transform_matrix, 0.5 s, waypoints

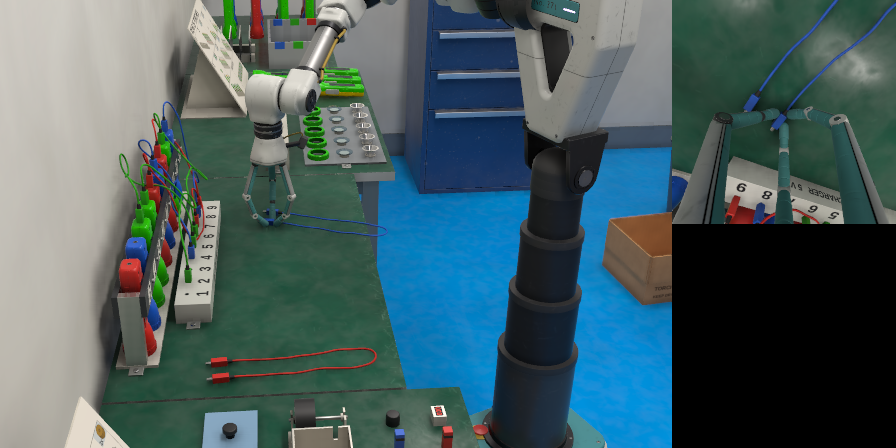R 399 -454 12, 0 0 -100, 47 88 0, 14, tips 0 -15 199, 10 6 199, -12 7 199. Base. Camera 1041 1111 863, -41 -79 -45, -89 46 0
matrix: -0.884 0.468 -0.002 0.399 0.468 0.884 -0.004 -0.454 0.000 -0.004 -1.000 0.012; gripper: 0.014; thumb: 0.000 -0.015 0.199; index: 0.010 0.006 0.199; middle: -0.012 0.007 0.199
base: 0.000 0.000 0.000

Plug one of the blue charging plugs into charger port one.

matrix: -0.883 0.468 -0.003 0.399 0.469 0.883 -0.004 -0.455 0.000 -0.005 -1.000 0.010; gripper: 0.015; thumb: 0.000 0.007 0.190; index: -0.013 -0.011 0.187; middle: 0.010 -0.009 0.189
